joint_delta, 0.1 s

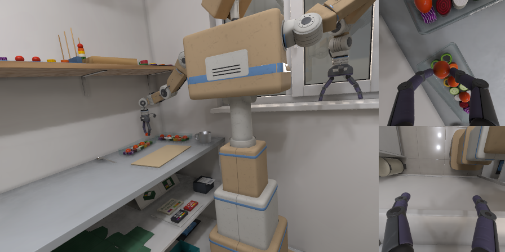R joints -31 128 14 139 -51 5 66, 248 -381 263, 0 0 -100, 0 100 0, 126, tips 0 -74 146, 0 74 147. L joints 19 48 80 35 47 -75 -58, 80 783 87, 3 8 -100, -30 -95 -9, 31, tips 0 23 146, 0 -24 146. Torso joints 692. Base. Camera -914 -372 381, 78 59 -18, 58 -81 -12

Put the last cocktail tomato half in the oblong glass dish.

R499500500499500500500500 L511524510453463531540485t500496499i500506498
